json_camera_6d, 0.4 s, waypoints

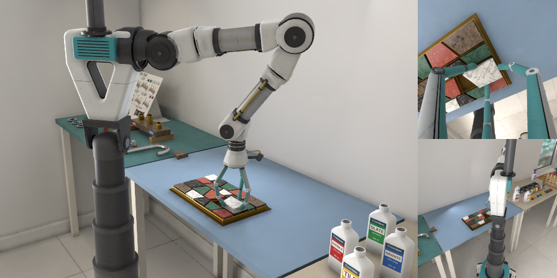R 91 224 1576, 0 95 32, -42 29 -86, 58, tips 0 -36 199, 29 17 199, -32 18 199. Base. Camera 752, 0 -95 -31
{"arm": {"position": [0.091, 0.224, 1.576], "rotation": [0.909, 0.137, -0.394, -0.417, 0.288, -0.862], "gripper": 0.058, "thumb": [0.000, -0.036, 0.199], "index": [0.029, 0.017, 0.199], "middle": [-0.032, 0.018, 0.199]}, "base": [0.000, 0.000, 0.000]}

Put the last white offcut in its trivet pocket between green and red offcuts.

{"arm": {"position": [0.091, 0.231, 1.579], "rotation": [0.905, 0.138, -0.403, -0.426, 0.280, -0.860], "gripper": 0.044, "thumb": [-0.001, -0.023, 0.197], "index": [0.018, 0.010, 0.196], "middle": [-0.015, 0.006, 0.195]}, "base": [0.000, -0.001, 0.000]}
